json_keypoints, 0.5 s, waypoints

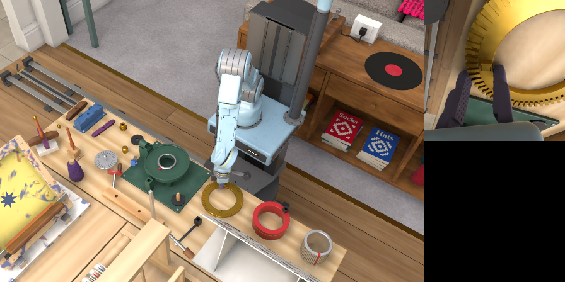R 428 137 18, 0 0 -100, 75 66 0, 28. Base. Camera 1235 607 1423, -53 -35 -77, -59 81 4
{"arm": {"points": [428.1, 137.3, 137.9, 409.5, 121.5, 17.9, 445.5, 153.4, 17.8]}, "base": [0.0, 0.0, 0.000]}

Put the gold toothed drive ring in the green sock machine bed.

{"arm": {"points": [428.4, 133.7, 166.5, 420.2, 127.3, 46.5, 435.9, 141.0, 46.5]}, "base": [0.0, -0.1, 0.000]}
